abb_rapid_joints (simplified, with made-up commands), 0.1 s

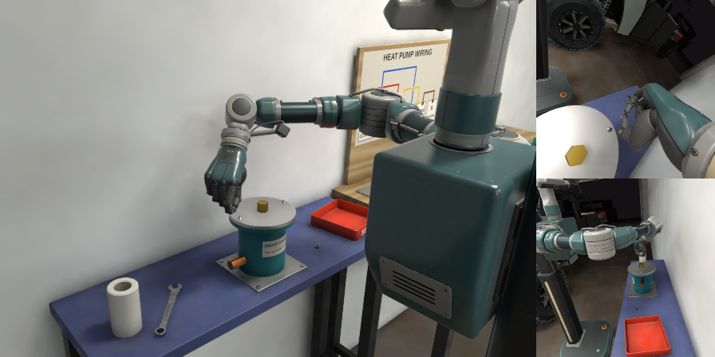R joints 90 28 -90 82 129 -77 -74, 503 24 958, -4 5 -100, -54 84 6, 2, tips 17 34 106, 18 58 108, 6 45 63, -10 42 56, -22 42 51. Torso joints 648. Camera -198 606 1407, 66 -65 -38, -69 -72 2
MoveAbsJ [90.3,28.2,-90.4,81.7,128.8,-76.7,-73.9], v10, fine, tool0;
g_MoveTo 2.4;
Set_thumb [17.3,33.8,106.2];
Set_index [18.3,57.5,108.2];
Set_middle [6.4,44.9,62.8];
Set_ring [-10.4,42.3,56.2];
Set_little [-22.0,41.6,50.9];
Set_torso [647.9];

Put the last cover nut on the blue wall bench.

MoveAbsJ [91.8,30.7,-92.3,87.1,126.7,-68.2,-63.8], v300, fine, tool0;
g_MoveTo 0.0;
Set_thumb [17.2,36.2,104.6];
Set_index [19.3,52.4,105.6];
Set_middle [6.4,45.0,62.7];
Set_ring [-10.6,42.5,56.1];
Set_little [-21.6,41.7,50.8];
Set_torso [645.1];
